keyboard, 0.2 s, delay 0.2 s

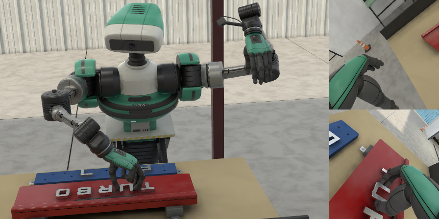R -143 745 1464, 0 100 0, 99 0 11, 38, tips 15 19 124, 24 73 125, 7 72 126, -10 43 56, -22 42 51. L 274 479 1710, 0 100 0, -11 0 99, 96, tips 15 12 123, 21 -106 124, 4 -106 125, -13 -107 122, -28 -104 102. Base. Camera 811, -1 32 95, 100 4 0

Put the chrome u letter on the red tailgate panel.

R> r6 w1 z9 thumb 0 -2 0 index 0 2 0 middle 0 2 0 ring 0 -1 4 little 0 -1 3
